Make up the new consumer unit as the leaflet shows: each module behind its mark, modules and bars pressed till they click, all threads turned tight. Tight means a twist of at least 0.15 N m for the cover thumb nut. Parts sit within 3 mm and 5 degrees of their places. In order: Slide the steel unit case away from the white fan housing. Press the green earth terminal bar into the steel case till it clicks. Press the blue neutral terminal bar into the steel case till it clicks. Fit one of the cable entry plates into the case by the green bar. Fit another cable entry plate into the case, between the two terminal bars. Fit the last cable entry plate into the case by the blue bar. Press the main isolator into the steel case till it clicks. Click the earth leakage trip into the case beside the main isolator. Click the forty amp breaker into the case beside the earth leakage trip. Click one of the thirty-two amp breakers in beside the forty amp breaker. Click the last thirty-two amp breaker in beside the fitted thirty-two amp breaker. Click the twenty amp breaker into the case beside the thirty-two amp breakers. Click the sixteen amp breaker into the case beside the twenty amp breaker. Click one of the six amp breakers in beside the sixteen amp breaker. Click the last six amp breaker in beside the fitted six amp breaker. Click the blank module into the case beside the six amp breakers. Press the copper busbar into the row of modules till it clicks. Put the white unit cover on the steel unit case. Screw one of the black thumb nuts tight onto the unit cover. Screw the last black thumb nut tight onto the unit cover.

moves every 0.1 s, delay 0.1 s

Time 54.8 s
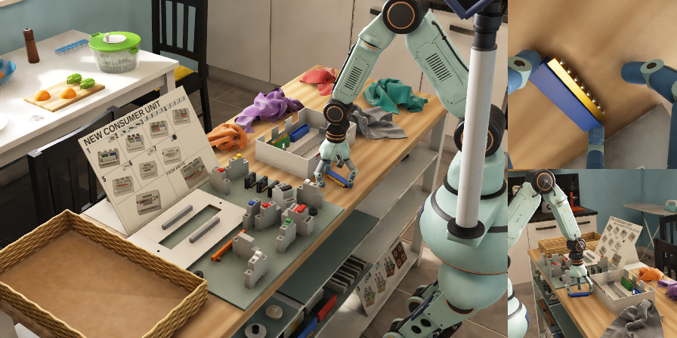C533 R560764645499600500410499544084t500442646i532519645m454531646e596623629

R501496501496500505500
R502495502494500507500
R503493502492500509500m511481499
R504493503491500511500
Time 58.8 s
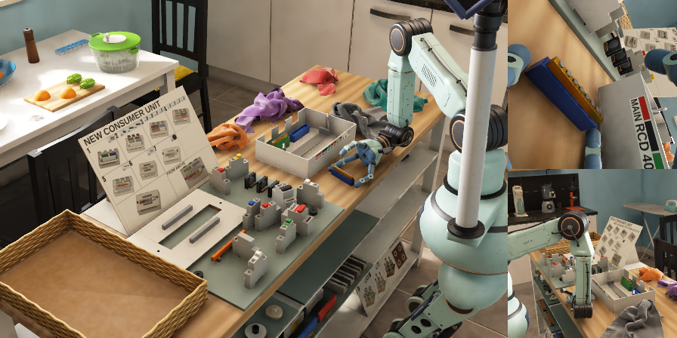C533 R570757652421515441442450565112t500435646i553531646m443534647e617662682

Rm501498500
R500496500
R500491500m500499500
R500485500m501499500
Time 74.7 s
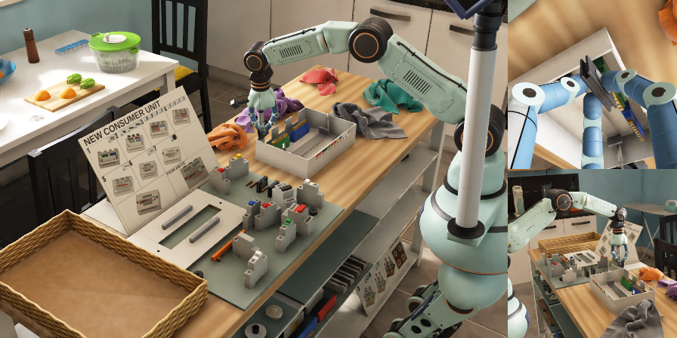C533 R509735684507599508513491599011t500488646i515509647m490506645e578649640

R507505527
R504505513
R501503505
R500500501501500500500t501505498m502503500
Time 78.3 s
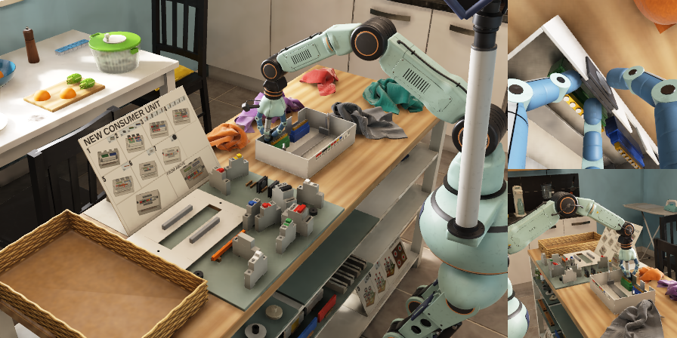C533 R512750694492599507522495597031t500476646i522513647m482511646e581649646

R500497500i499499500m498501501
R500493500
R500486497
R500478492499499499500
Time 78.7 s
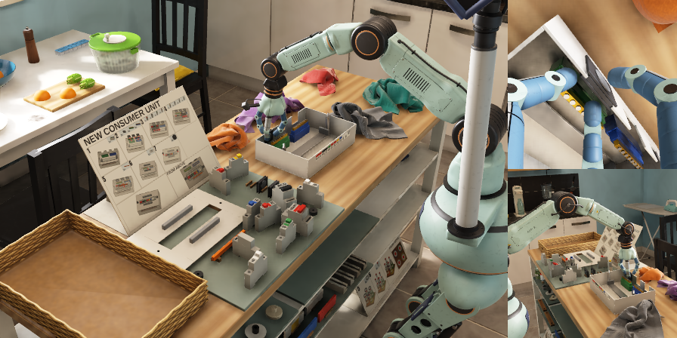C533 R512748694492599507522495597032t500476646i521512646m480512647e582647645

R498478478t500501500i497499499m503498499
R495489458499498498500t500505498i493496497m507496497
R494497446499497498500t500501500i498499499m502498499
R494499442498497498500t500503499i496497498m505497498
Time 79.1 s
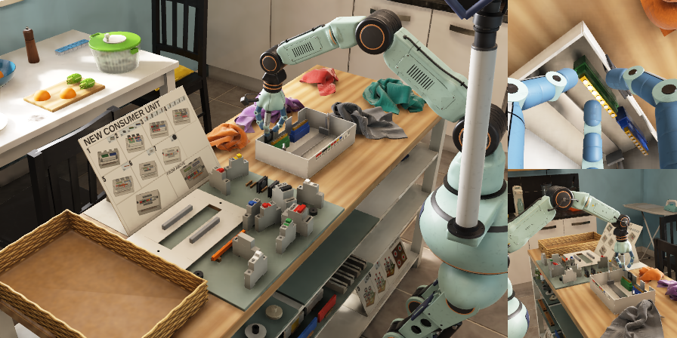C533 R511741680494600505520496598024t500478645i517510645m483510645e583640637

R495500443498497497500t500499502i503502502m496502502
R495500443498497497500t500499501
R494501444498497498500
R494502445498497498500
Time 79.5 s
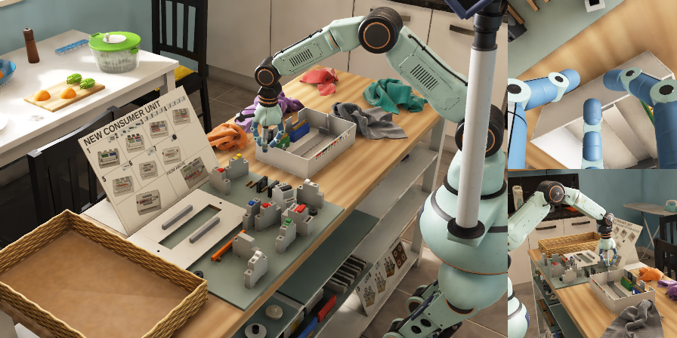C533 R508741655497600503515497599028t500478646i519511646m481511646e581636626

R495506451498497498500
R496511461498497498500
R498513474
R499512487
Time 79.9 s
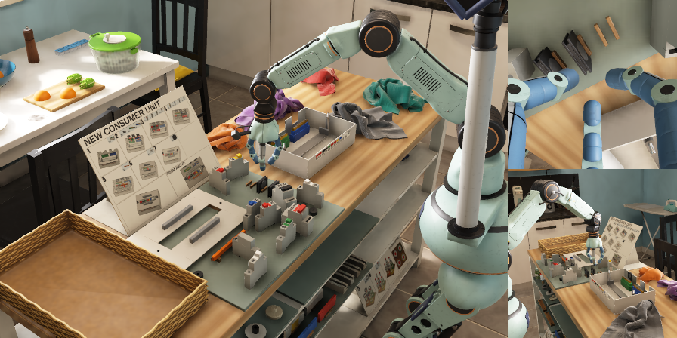C533 R506745635500600501511499599029t500477646i519511647m480511647e578637619

R500508496
R500504500
hold
hold
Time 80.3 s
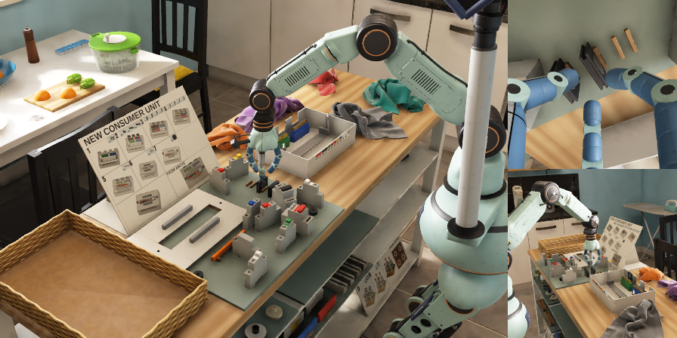C533 R506747633500600501511499599029t500477646i519511647m480511647e577638619

R500503500
R500507500
R500514500
R500519500t500505500i496497500m505497500
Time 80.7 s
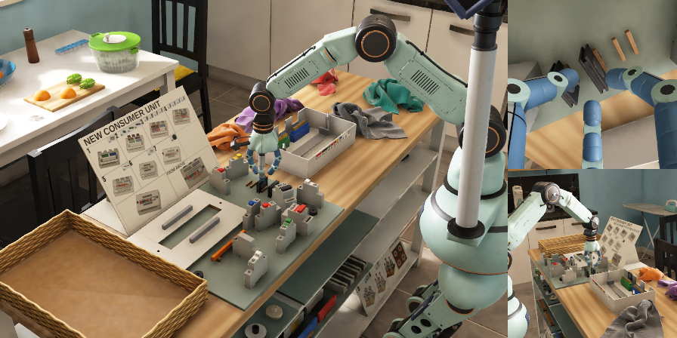C533 R506751633500600500511500599029t500477646i519511647m480511647e576640619

R500517500
R500511500t500505500i496497500m505497500
R500505500t500505500i495498500m505497500
Rt500505500i495498500m505497500
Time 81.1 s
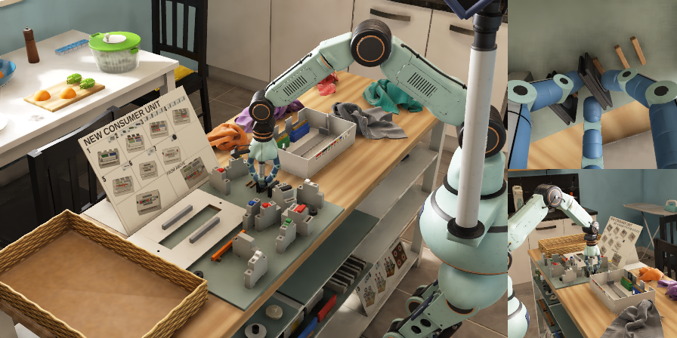C533 R506756633500600500511500599018t500483647i515508647m485508647e574642619

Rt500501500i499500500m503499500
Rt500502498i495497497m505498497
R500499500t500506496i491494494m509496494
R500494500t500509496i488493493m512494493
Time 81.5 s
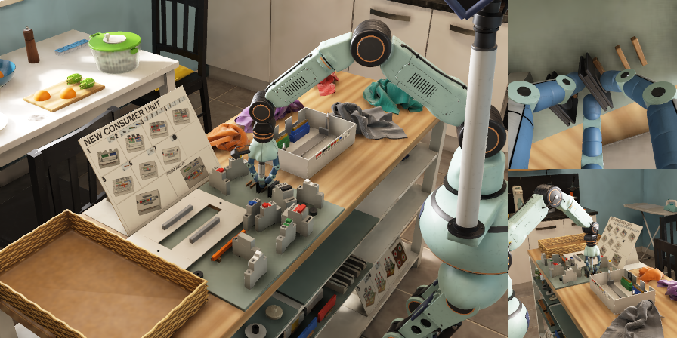C533 R506756633500600500511500599014t500485646i514508647m488506646e574642619

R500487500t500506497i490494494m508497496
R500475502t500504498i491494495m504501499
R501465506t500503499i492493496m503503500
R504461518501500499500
